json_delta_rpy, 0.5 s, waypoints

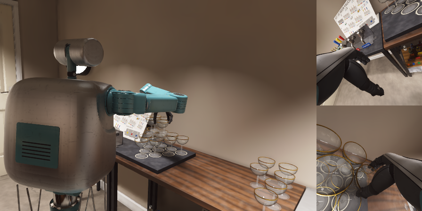R 544 -305 232, -2 -2 -100, 50 -86 1, 75, tips 16 4 125, 21 94 126, 4 94 125. L 347 115 92, 0 0 -100, -100 0 0, 88, tips 15 5 124, 21 -98 125, 4 -98 125. Base. Camera -774 -573 555, 96 22 -16, 23 -97 4

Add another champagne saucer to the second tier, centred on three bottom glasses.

{"right": {"position": {"x": 0.3, "y": 0.6, "z": -1.0}, "rotation": {"roll": 0.1, "pitch": -0.1, "yaw": 0.1}, "grip": 0.87, "thumb": {"thumb_x": -0.1, "thumb_y": -5.7, "thumb_z": 0.3}, "index": {"index_x": 0.2, "index_y": 5.3, "index_z": 0.3}, "middle": {"middle_x": -0.1, "middle_y": 6.2, "middle_z": 0.0}}, "left": {"position": {"x": 0.0, "y": 0.0, "z": -0.1}, "thumb": {"thumb_x": 0.1, "thumb_y": 0.3, "thumb_z": -0.1}, "index": {"index_x": -0.1, "index_y": -0.1, "index_z": -0.5}, "middle": {"middle_x": 0.0, "middle_y": -0.2, "middle_z": 0.0}}, "base": {"forward": 0.0, "left": -0.1, "turn_left": 0.0}}
